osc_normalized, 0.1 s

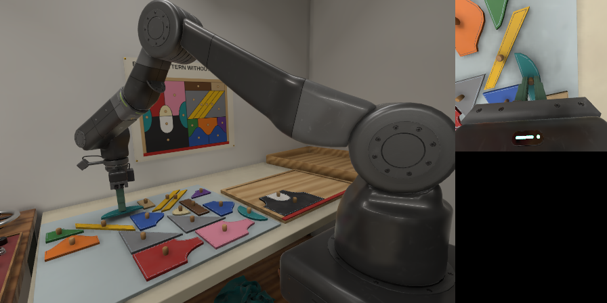R 673 298 842, 0 0 -100, 99 -12 0, 12. Base. Camera -90 387 1128, 83 -53 -18, -55 -84 -4

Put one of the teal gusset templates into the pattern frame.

[-0.020, -0.057, 0.049, 0.000, -0.001, -0.062, 1.00, 0.000, 0.000, 0.000]
